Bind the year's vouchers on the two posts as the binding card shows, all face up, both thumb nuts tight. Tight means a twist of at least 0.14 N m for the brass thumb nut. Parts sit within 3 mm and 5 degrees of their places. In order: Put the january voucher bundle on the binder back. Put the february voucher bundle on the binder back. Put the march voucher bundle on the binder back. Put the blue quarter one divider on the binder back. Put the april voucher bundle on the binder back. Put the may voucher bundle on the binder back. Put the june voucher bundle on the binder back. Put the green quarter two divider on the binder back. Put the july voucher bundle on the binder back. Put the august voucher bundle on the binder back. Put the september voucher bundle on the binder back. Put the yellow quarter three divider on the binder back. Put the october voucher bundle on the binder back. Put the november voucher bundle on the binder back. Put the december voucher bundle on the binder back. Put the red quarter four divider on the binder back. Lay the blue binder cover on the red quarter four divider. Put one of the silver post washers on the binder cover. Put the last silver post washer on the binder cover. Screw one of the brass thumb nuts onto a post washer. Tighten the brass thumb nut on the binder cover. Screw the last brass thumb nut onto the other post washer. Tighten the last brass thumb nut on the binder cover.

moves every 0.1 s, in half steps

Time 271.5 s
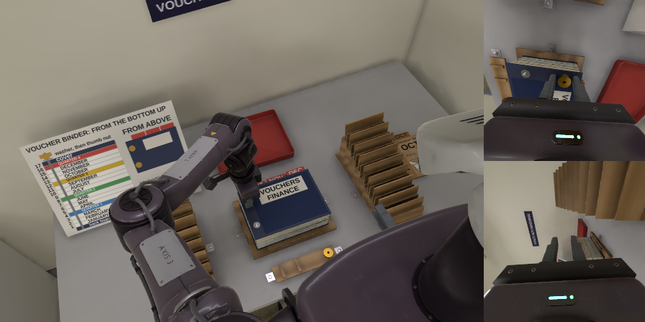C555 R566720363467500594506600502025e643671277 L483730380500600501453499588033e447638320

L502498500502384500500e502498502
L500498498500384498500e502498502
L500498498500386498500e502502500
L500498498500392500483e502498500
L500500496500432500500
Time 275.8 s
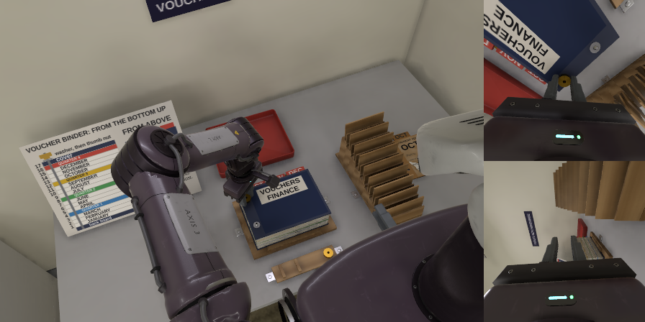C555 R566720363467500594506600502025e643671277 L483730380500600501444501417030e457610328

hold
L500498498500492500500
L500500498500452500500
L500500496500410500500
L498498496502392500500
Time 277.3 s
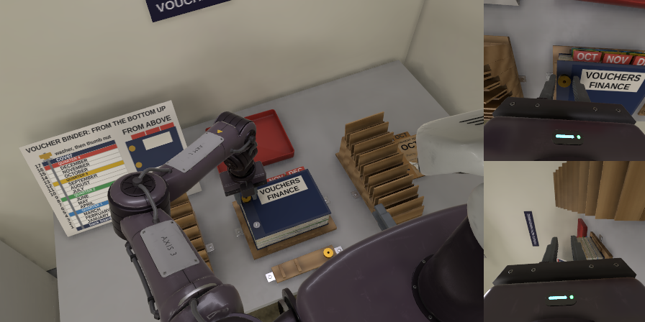C555 R566720363467500594506600502025e643671277 L484730380500600501592500539033e448631322

L500500498500390500500
L500500496500388500500
L500500496502388500500
L500498498502388500500e502516494
L500498498500390498500e504502502
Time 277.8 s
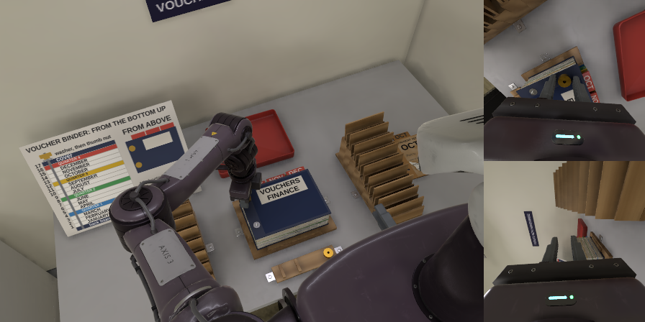C555 R566720363467500594506600502025e643671277 L484730380500600501511499599033e447637320

L500498498500390498500
L500498498500390500500e502502500
L500498498500390500500e502494502
L502498500502390500500e502496502
L500500498502388500500e502498502
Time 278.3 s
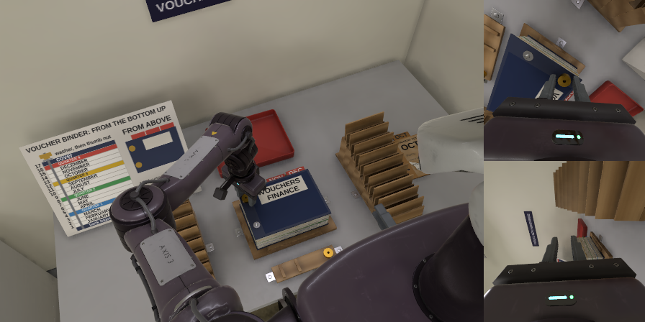C555 R566720363467500594506600502025e643671277 L484730380500600501419499559033e447637320

L500498498500388498500e502500502
L500498498500390498500e502498502
L500498496500398500483
L500498498500436500500
hold
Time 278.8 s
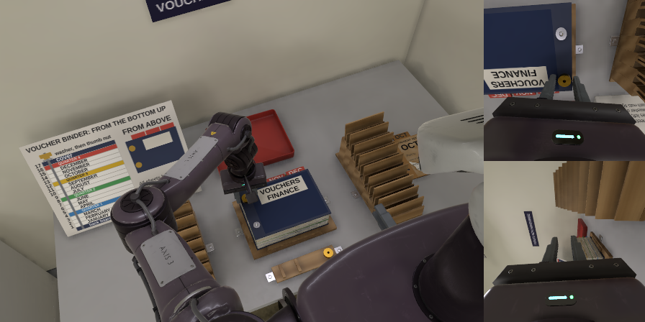C555 R566720363467500594506600502025e643671277 L484730380500600501402500481033e448638320

hold
L500500496500500500500
hold
L500500496500508500500
L500500496500546500500e500484506
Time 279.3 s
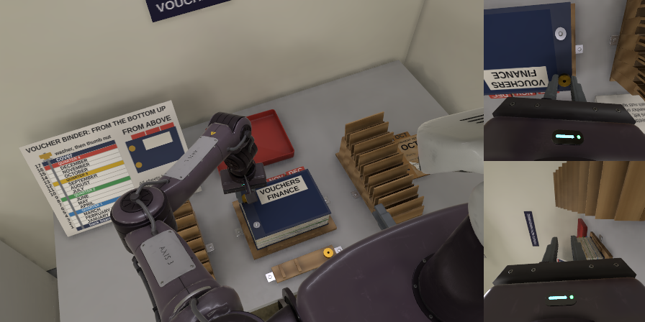C555 R566720363467500594506600502025e643671277 L483730380500600501401500488023e448638320

L500500496500588500500
L500500496500608500504
L500500496500612502500
L500500496500612502500
L500500496500610502500e505470510
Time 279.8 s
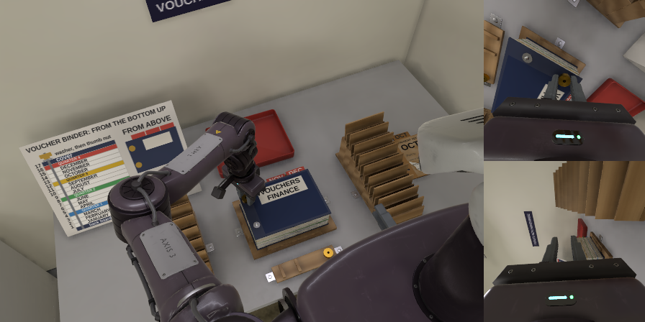C555 R566720363467500594506600502025e643671277 L484730380500600501437499578023e447632321

L498500498500610502500
L498500498500612502500
L498500498500610502500
L498500498500612502500e515466515
L498500498500612502500
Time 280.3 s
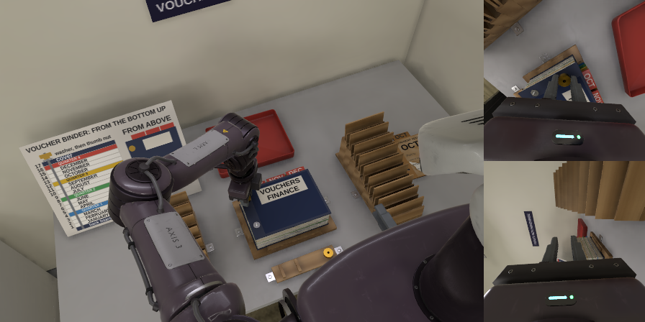C555 R566720363467500594506600502025e643671277 L484730380501600501538499593023e449624324

L498500500500610502500
L498500500500610502500
L498500500502610502500
L498500500502610502500
Re500500500 L500500500500612502500e510488507
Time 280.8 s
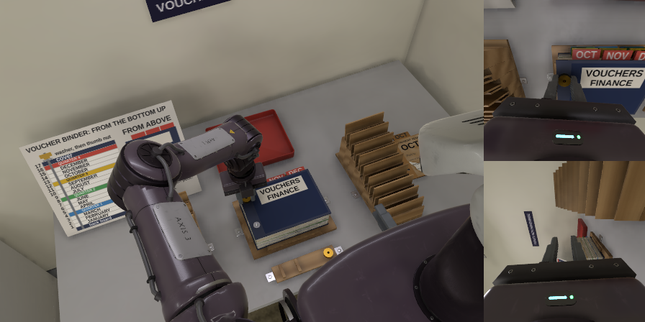C555 R566720363467500594506600502025e643671277 L484730380500600500599500513023e453616327

Re500500500 L500500500500612502500e504500502
L500500500502610502500e500502502
L500500500502610502500e500502502
Re500500500 L500500500500610502500e502504502
L500500500500612500500e504502502
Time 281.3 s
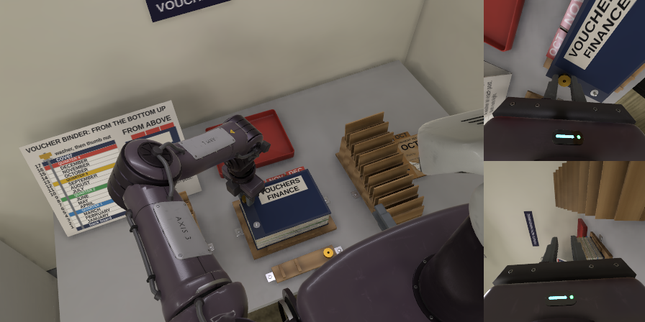C555 R566720363467500594506600502025e643671277 L483730380500600501560501420023e453616327

L502498500500612500500e502502502
Re502502502 L502498500500610502500e502504502
L502500500500612500500
L502500500500612500500
L502500498500604502500
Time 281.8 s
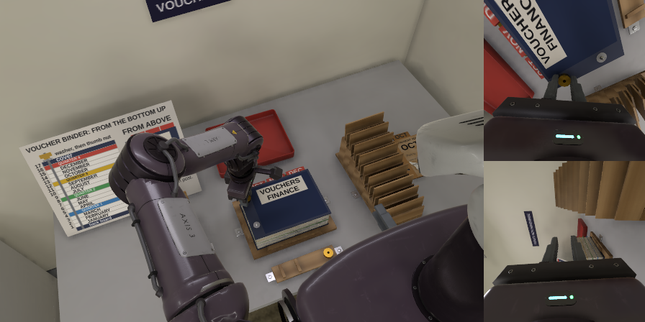C555 R566720363467500594506600502025e643671277 L483730380500600501460501408023e455613328

L502500498500564500500
L502498498500522500500
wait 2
L502498498500500500514
L502498498500500500510
hold
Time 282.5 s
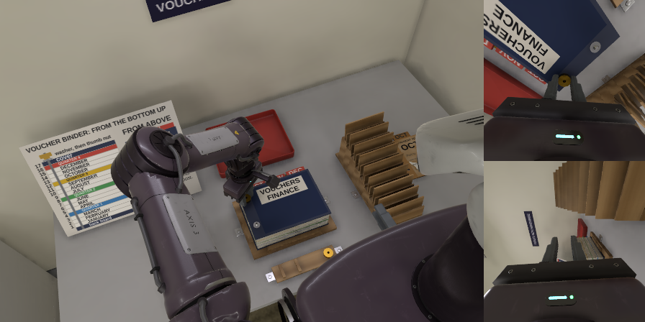C555 R566720363467500594506600502025e643671277 L483730380500600501444501417023e457611328

hold
hold
hold
L498500498500492500500
L498500498500452500500
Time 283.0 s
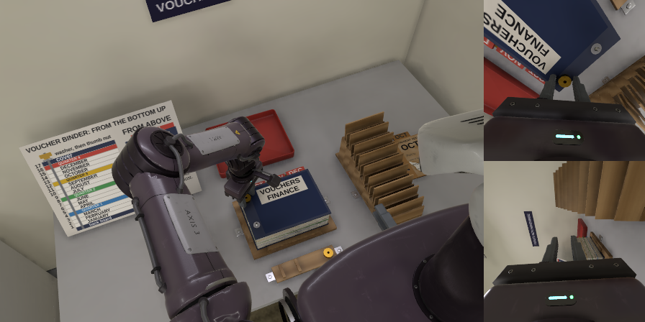C555 R566720363467500594506600502025e643671277 L484730380500600501450500414033e457611328

L498498498502410498500
L498498496502392498500
L498500496500390500500
L500500498500390500500
L500500498500390500500
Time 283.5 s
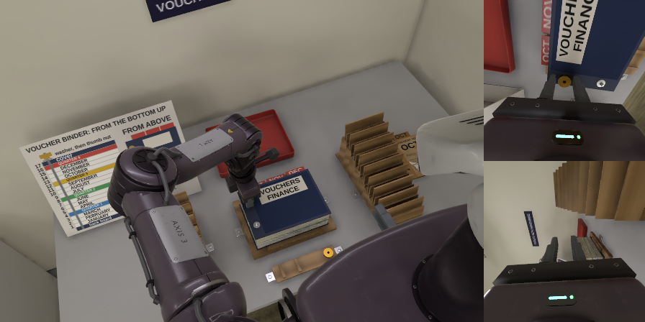C555 R566720363467500594506600502025e643671277 L484730380500600501547501412033e452619326

L500498498500390498500
L500498498502388498500
L498498498502388500500
L500500496500390500500
L500500496500390500500
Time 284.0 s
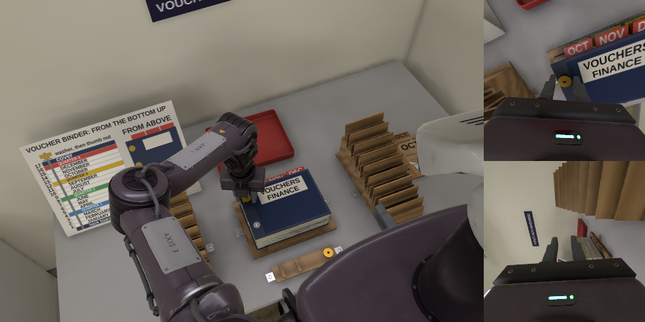C555 R566720363467500594506600502025e643671277 L483730380500600501600500498033e448628323

L500500498500390500500
L500498498502390500500
L502498498502390500500e502520496
L500498498500390498500
L500500498500390498500
